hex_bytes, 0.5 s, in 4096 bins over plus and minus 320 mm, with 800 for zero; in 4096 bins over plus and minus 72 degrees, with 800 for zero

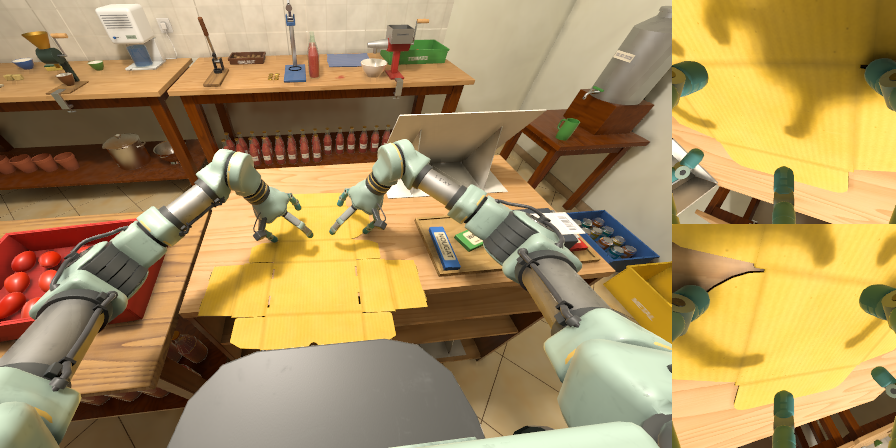R 32 523 499, -43 90 9, -88 -44 17, 110, tips 0 -63 147, 55 32 147, -55 32 147. L -119 522 478, 40 90 17, -84 43 -33, 113, tips 0 67 146, 55 -32 147, -55 -32 147. Base. Camera 1415, 0 73 68, 100 0 0

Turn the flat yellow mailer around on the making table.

8947E17EF80482E79D33B8008008008008008008008008008778187F280482C84832D8007ED800800800800800800800800800800
